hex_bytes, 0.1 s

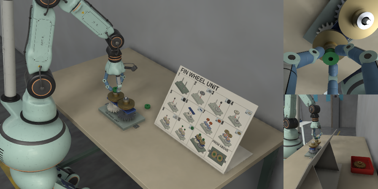R -116 897 1471, -1 100 0, -63 -1 -77, 26, tips 0 -21 147, 20 5 146, -16 15 146. Base. Camera 1883, 0 54 84, 100 -1 0

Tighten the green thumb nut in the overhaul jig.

8007FF7D4800800800BFE8007D27FC8268288027D280F801800800800
